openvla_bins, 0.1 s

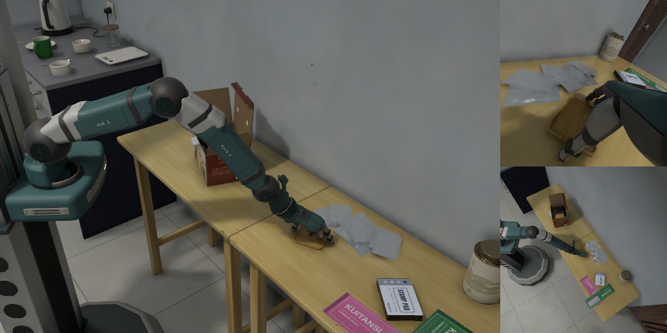R 184 203 1395, 17 61 77, 89 24 -39, 73, tips 16 -13 123, 15 106 123, 6 44 74. Base. Camera 923, -1 -85 -53

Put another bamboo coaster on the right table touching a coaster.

127 118 123 128 127 127 193 128 128 128 128 128 128 128 128 128 128 128 128
